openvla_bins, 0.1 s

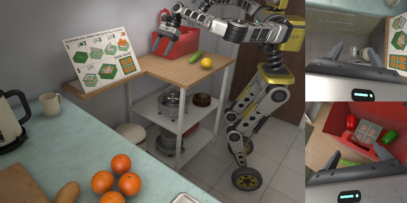R 277 -564 1653, -58 69 43, 7 -49 87, 100. L 38 -244 1095, -42 90 14, -64 -40 66, 75. Base. Camera 632, 0 -86 -51

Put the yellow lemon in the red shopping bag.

135 144 113 128 101 114 231 128 128 128 128 128 128 175 128 128 128
